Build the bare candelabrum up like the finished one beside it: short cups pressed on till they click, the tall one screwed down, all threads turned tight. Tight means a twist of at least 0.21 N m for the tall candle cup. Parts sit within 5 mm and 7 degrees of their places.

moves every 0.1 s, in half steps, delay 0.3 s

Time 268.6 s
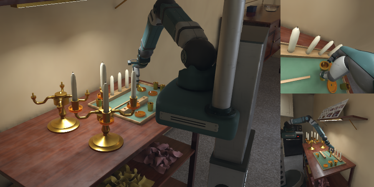C524 R498661658500600499472501596015t515527624i515568625m506545563e528547572

R502498498500498498500
R500500500500500500500
hold
R492494491t500511497i502489497
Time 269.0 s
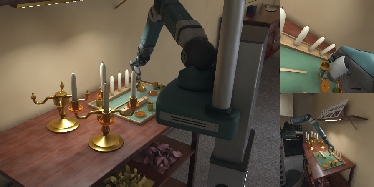C524 R499658657510599504458500591015t516527624i515568625m506545563e528543570

R476488474500498502500t500514496i502485496
R454476456501496504500t500515496
R434464438499496506500t501516496i502484496
R424456426498496511500
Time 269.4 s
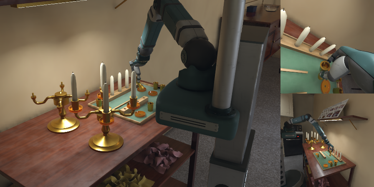C524 R498658656509599504458500591014t515527624i515568625m506545563e527542570

R418452419498498513500
R416450419497498513500
R414450418497498513500
R414452418497498515500
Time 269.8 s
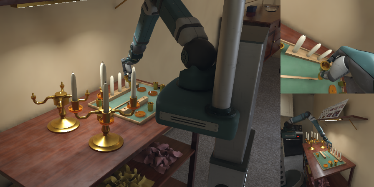C524 R484650642503600505455497589014t515527624i515568625m506545563e522533564

R414454418495498515500
R414454418493498516500
R413454416493498516500
R413454416493498516500
